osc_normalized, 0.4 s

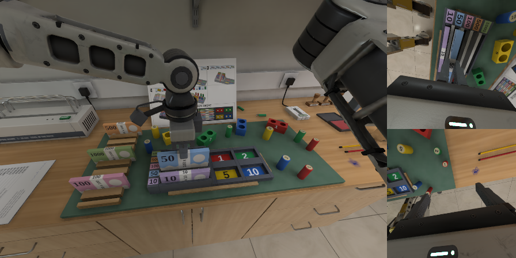R 381 -527 221, 0 0 -100, 0 -100 0, 110. L 372 -17 147, 0 0 -100, 100 -1 0, 11. Base. Camera 124 -11 435, 76 -10 -65, -13 -99 0

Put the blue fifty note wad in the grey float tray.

[0.000, 0.000, 0.000, 0.000, 0.000, 0.000, -1.00, 0.002, -0.001, -0.210, 0.000, 0.000, 0.000, 1.00, 0.000, 0.000, 0.000]
